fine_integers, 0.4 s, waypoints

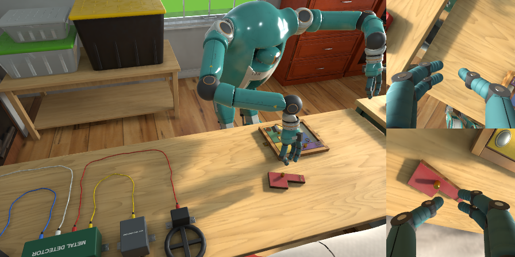R 604 -192 805, 31 3 -95, -22 97 -4, 22, tips 0 -20 145, 12 19 146, -12 19 147. L 518 326 917, 38 7 -92, 29 -96 4, 24, tips 0 21 145, 12 -20 146, -12 -20 146. Base. Camera 1003 -807 1537, -67 32 -67, 42 91 1
60448,-19225,80513,-3231,28025,-49,2237,0,-2014,14493,1152,1940,14614,-1152,1926,14654,51800,32554,91704,-30306,-4551,-6161,2352,0,2102,14532,1151,-1963,14631,-1152,-1956,14645,0,0,0

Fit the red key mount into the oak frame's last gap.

61771,-22227,79122,-5047,28712,-345,2277,0,-2024,14491,1152,1982,14612,-1152,1988,14656,51815,32557,91691,-30302,-4548,-6151,2364,0,2139,14551,1151,-2018,14657,-1152,-2035,14649,1,0,-1
